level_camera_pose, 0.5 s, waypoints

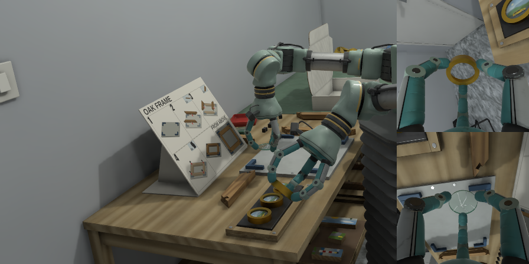R 141 488 1412, -5 100 2, -41 -4 91, 47, tips 0 -32 146, 28 16 146, -26 15 146. L 127 433 963, -73 65 -22, 21 53 82, 52, tips 0 34 146, 30 -16 146, -29 -16 146. Base. Camera 571, -4 29 96, 99 14 0
R535622603495600502459496591047t500500500i500500500m500500500 L532608491427565478521553582052t500500500i500500500m500500500 B500500500

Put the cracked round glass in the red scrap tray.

R534621655491599505462492592032t500509497i489494496m511494496 L532608491427565478521553582037t500479492i474518487m526515487
